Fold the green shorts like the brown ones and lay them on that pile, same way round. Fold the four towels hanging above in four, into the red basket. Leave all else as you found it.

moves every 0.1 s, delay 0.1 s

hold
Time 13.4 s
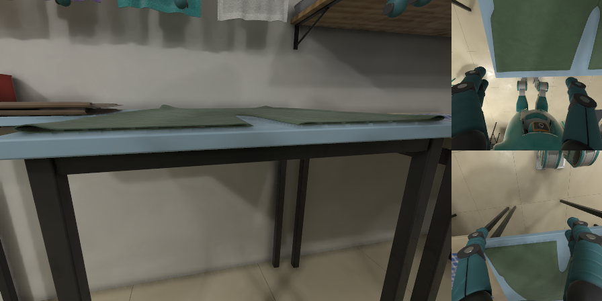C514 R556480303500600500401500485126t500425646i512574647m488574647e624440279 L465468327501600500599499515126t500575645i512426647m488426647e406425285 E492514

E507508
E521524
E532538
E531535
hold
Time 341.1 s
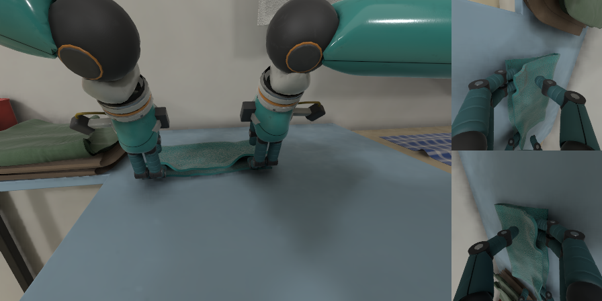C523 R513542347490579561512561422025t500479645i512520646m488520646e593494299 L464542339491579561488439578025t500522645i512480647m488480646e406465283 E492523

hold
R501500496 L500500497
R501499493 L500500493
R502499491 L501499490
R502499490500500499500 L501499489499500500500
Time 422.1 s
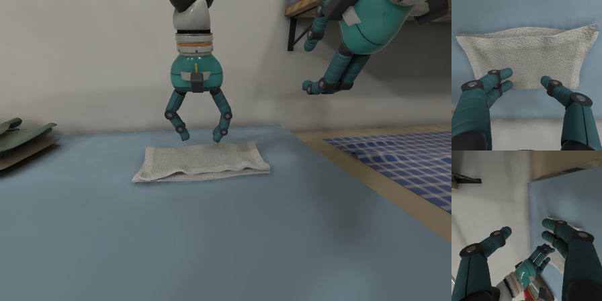C523 R534501341485548586508588453050t500466645i512533647m488533647e617474287 L485534352499599514401501488046t500532645i512469647m488469647e435461292 E492523

R502495501503500500500 L501524502500497499500
R502496501503500500500e503506497 L501522502500498499500
L501514501
hold
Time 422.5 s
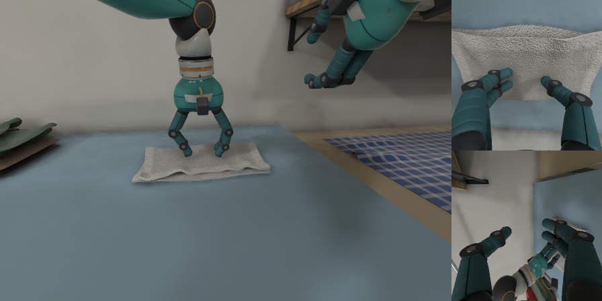C523 R534500341485544589508590457050t500466645i512533647m488533647e618475287 L485544353500599514401503484046t500532645i512469647m488469647e437465293 E492523

hold
hold
L500500500500499500500
L500501500
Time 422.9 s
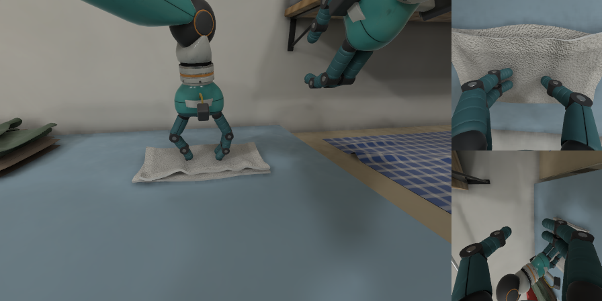C523 R534499341485544589508590457050t500466645i512533647m488533647e618475287 L485544353500599514401503483046t500532645i512469647m488469647e437465293 E492523

L500503500
L500504500
L500503500
L500503500
hold
L500504500t500500501
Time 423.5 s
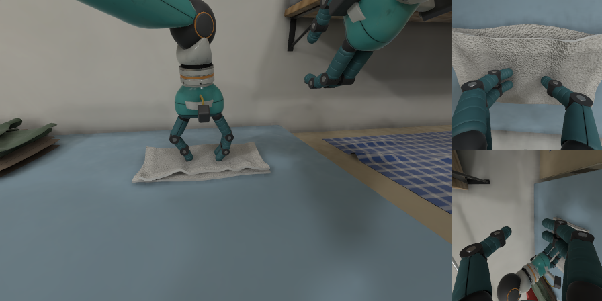C523 R534499341485544589508590457050t500466645i512533647m488533647e618475287 L485545353500599515401503483046t500532645i512469647m488469647e437466293 E492523

Li500499500
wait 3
L500503500t500494500i500504500m500505500
hold
Li500505500
Lt500494499i500504500m500505500
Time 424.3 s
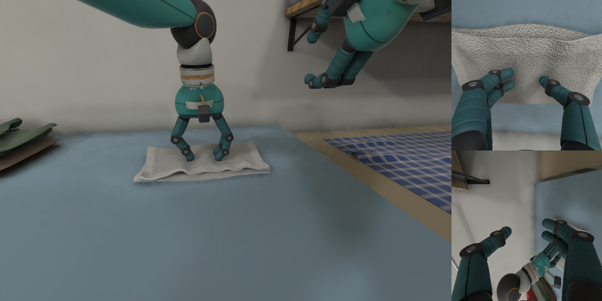C523 R534500341485544589508590457050t500466645i512533647m488533647e618475287 L485545353500599515401502483040t500529646i512471646m488472647e438466293 E492523

L500504500t500494499i500504500m500505500
Li500504500m500505500
L500503500t500496500i500504500m500505500
Lt500496500i500504500m500505500
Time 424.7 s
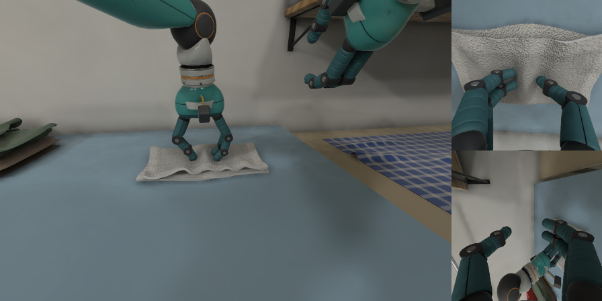C523 R534499341485544589508590457050t500466645i512533647m488533647e618475287 L485545353500599515401503483030t500523645i512475646m488478647e438466293 E492523

Li500504500m500505500
L499504500t500496500i500504500m500505500
Lt500496501i500504501m500505500
Li500499501m500505500
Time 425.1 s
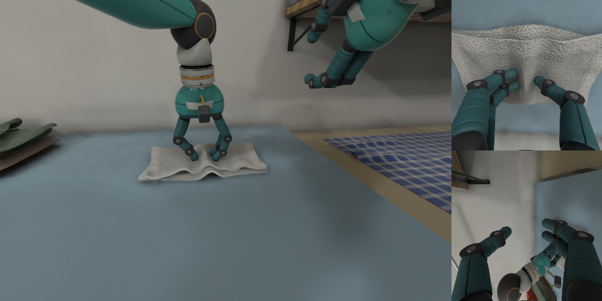C523 R534499341485544589508590457050t500466645i512533647m488533647e618475287 L485545353500599515401503483024t500520645i512478646m488482647e438466293 E492523

Lt500496500i500498500m500506500
Lt500494500m500506500
L500504500m500506500
Lt500495500m500507500
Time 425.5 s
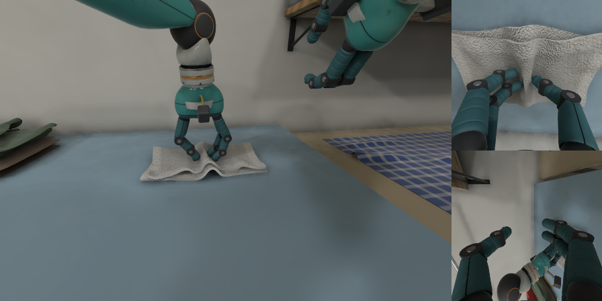C523 R534499341485544589508590457050t500466645i512533647m488533647e618475287 L485545353500599515401503483017t500516646i512477646m488487647e437466293 E492523

Lt500494500m500508499
Lt500494500m500508499
Lt500498499m500505498
Lt500488494i500508498m500513494
L500504499t500477487i500517495m500522489
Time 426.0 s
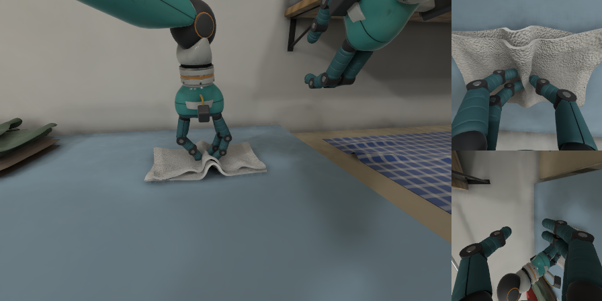C523 R534499341485544589508590457050t500466645i512533647m488533647e618475287 L485545353500599515401503483013t500513646i512477646m488489648e438466293 E492523

Lt500470482i500522492m500527486
Lt500473484
L499503500i500515494
hold
L499504500
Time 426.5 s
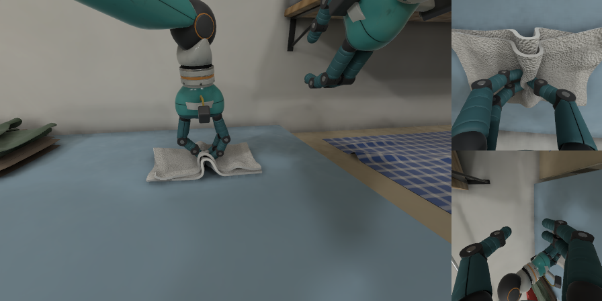C523 R534499341485544589508590457050t500466645i512533647m488533647e618475287 L485545353501599515401503483003t500508644i512486644m488491647e437466293 E492523

hold
hold
hold
L499504500
hold
hold
hold
hold
L499505500
hold
L499504500
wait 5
L499499500
L499496500
L498493500
L499490500
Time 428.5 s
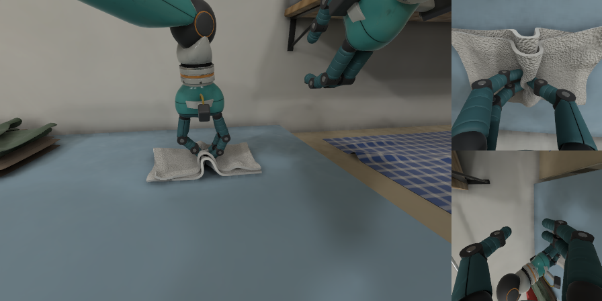C523 R534499341485544589508590457050t500466645i512533647m488533647e618475287 L485544353500599514401503483003t500508644i512486644m488491647e437465292 E492523

L500487500
L500486499
L500485500499500501500
L499485500
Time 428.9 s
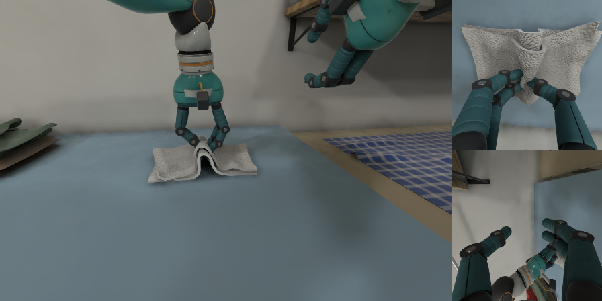C523 R534499341485544589508590457050t500466645i512533647m488533647e618475287 L485539353500599514401503483003t500508644i512486644m488491647e436463292 E492523

L500485500
L499486500
L500487500
L500488500
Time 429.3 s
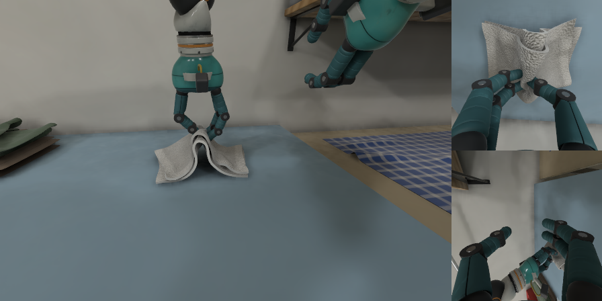C523 R534499341485544589508590457050t500466645i512533647m488533647e618475287 L485532353500599514401502483003t500508644i512486644m488491647e436459292 E492523

L500490500
L500492500
hold
hold
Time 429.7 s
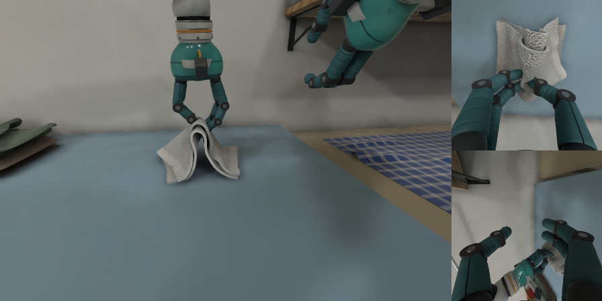C523 R534499341485544589508590457050t500466645i512533647m488533647e618475287 L485528353500599514401502483003t500508644i512486644m488491647e435457292 E492523

hold
L500500500
L500497500500500501500
L500492499e501492499
L500488499501500501500e500489499
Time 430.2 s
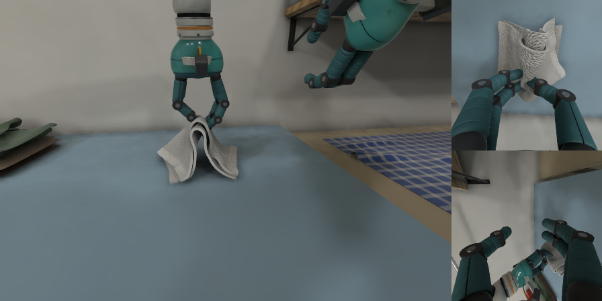C523 R534499341485544589508590457050t500466645i512533647m488533647e618475287 L485527353499599514401501483003t500508644i512486644m488491647e436457292 E492523

L501485500502500501500e499489498
L501483500e500489498
L502480500502501501500
L502480499
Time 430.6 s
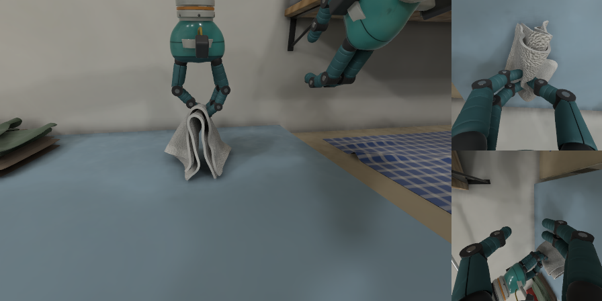C523 R534499341485544589508590457050t500466645i512533647m488533647e618475287 L485520353498599516401500483003t500508644i512486644m488491647e436452291 E492523

L503478500502500501500
L503478500503500501500
L504477500506500501500
L505478499507500501500
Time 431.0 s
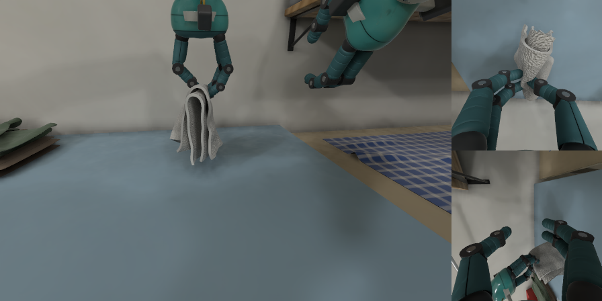C523 R534499341485544589508590457050t500466645i512533647m488533647e618475287 L487509353496598522401500484003t500508644i512486644m488491647e435445290 E492523

L506478500508500501500
L508480500507500501500e502484495
L509480500507500501500e504483495
L508482500507500501500
